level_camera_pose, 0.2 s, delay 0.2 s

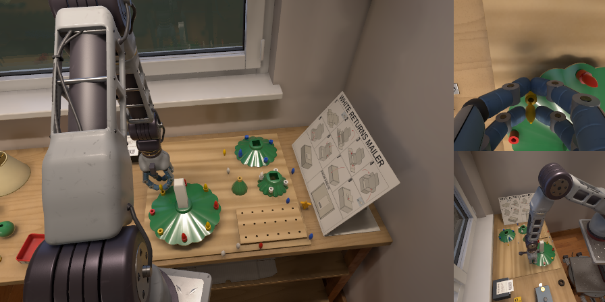R -238 800 619, 0 100 0, 100 0 9, 0, tips 19 -5 147, 18 8 146, -18 13 147, -18 -11 147. Base. Camera 908, -1 73 69, 100 2 0
R441700405500600500600500509000t500500500i500500500m500500500r500500500 B500500500

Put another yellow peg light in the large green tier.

R441703405t500502499i500495498m500494498r500506498
